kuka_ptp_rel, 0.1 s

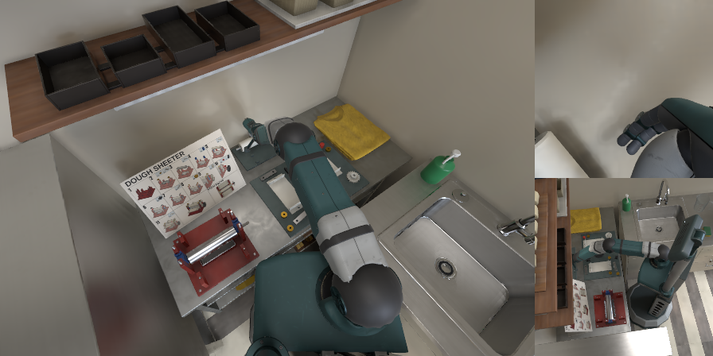R joints -19 80 59 -16 -18, 791 256 131, 39 -7 -92, 79 54 30, 57, tips 15 11 125, 21 83 126, 4 83 125. Torso joints 884. Base. Camera 9 174 971, 53 1 -85, 1 -100 0

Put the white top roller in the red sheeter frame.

PTP_REL {A1 -0.02, A2 0.66, A3 -0.55, A4 -0.12, A5 0.01}
GRIP(58.1)
